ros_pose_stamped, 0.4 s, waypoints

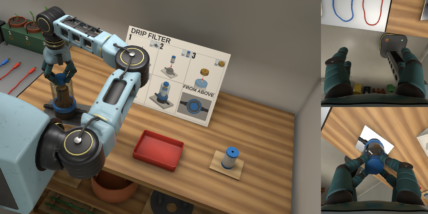R 445 19 192, 0 0 -100, 63 -77 0, 20, tips 19 -19 130, 19 17 130, -19 17 130, -19 -19 130. L 287 330 234, 0 0 -100, 0 -100 0, 112, tips 19 66 131, 19 -66 131, -19 -66 131, -19 66 131. Base. Camera -304 -441 896, 71 9 -69, 23 -97 11
right_pose: {position: {x: 0.4455, y: 0.0190, z: 0.1915}, orientation: {x: -0.942, y: -0.336, z: -0.002, w: 0.000}}
right_gripper: {position: 0.0199}
right_thumb: {thumb_x: 0.0192, thumb_y: -0.0187, thumb_z: 0.1298}
right_index: {index_x: 0.0186, index_y: 0.0174, index_z: 0.1303}
right_middle: {middle_x: -0.0186, middle_y: 0.0174, middle_z: 0.1303}
right_ring: {ring_x: -0.0186, ring_y: -0.0193, ring_z: 0.1302}
left_pose: {position: {x: 0.2869, y: 0.3299, z: 0.2336}, orientation: {x: 1.000, y: 0.000, z: -0.001, w: 0.001}}
left_gripper: {position: 0.1117}
left_thumb: {thumb_x: 0.0186, thumb_y: 0.0661, thumb_z: 0.1310}
left_index: {index_x: 0.0186, index_y: -0.0661, index_z: 0.1310}
left_middle: {middle_x: -0.0186, middle_y: -0.0661, middle_z: 0.1310}
left_ring: {ring_x: -0.0186, ring_y: 0.0661, ring_z: 0.1310}
base: {forward: 0.0000, left: 0.0000, turn_left: 0.000}

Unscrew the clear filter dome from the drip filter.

right_pose: {position: {x: 0.4456, y: 0.0190, z: 0.1924}, orientation: {x: -0.821, y: -0.571, z: -0.001, w: 0.001}}
right_gripper: {position: 0.0049}
right_thumb: {thumb_x: 0.0186, thumb_y: 0.0016, thumb_z: 0.1206}
right_index: {index_x: 0.0186, index_y: -0.0142, index_z: 0.1128}
right_middle: {middle_x: -0.0186, middle_y: -0.0145, middle_z: 0.1127}
right_ring: {ring_x: -0.0186, ring_y: 0.0132, ring_z: 0.1127}
left_pose: {position: {x: 0.2870, y: 0.3297, z: 0.2336}, orientation: {x: 1.000, y: 0.000, z: -0.001, w: 0.001}}
base: {forward: -0.0001, left: -0.0001, turn_left: 0.000}
